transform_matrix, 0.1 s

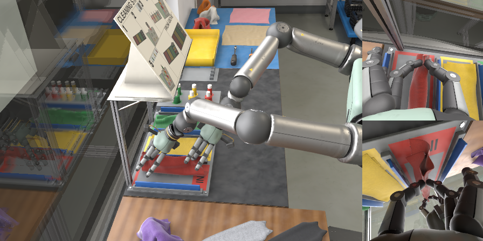R 647 133 85, 50 35 -79, -18 94 31, 0, tips 0 -3 143, 23 85 142, 0 14 147, -23 88 141. L 820 180 92, 69 6 -73, 19 -98 10, 1, tips 0 12 144, 23 -86 141, 0 -7 145, -23 -87 141. Base. Camera 257 1256 1097, 29 -76 -58, -95 -31 -7
right matrix: -0.847 -0.177 0.502 0.647 0.015 0.935 0.354 0.133 -0.532 0.307 -0.789 0.085; gripper: 0.000; thumb: 0.000 -0.003 0.143; index: 0.023 0.085 0.142; middle: 0.000 0.014 0.147; ring: -0.023 0.088 0.141
left matrix: 0.704 0.187 0.685 0.820 0.204 -0.977 0.057 0.180 0.680 0.100 -0.726 0.092; gripper: 0.001; thumb: 0.000 0.012 0.144; index: 0.023 -0.086 0.141; middle: 0.000 -0.007 0.145; ring: -0.023 -0.087 0.141
base: 0.000 0.000 0.000

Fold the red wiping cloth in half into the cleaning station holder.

right matrix: -0.847 -0.177 0.502 0.646 0.014 0.935 0.354 0.133 -0.532 0.307 -0.789 0.087; thumb: 0.000 -0.001 0.143; middle: 0.000 0.006 0.144; ring: -0.023 0.092 0.137
left matrix: 0.701 0.187 0.688 0.819 0.210 -0.976 0.052 0.178 0.681 0.108 -0.724 0.097; gripper: 0.000; thumb: 0.000 0.010 0.143; index: 0.023 -0.085 0.141; middle: 0.000 -0.005 0.144; ring: -0.023 -0.086 0.140
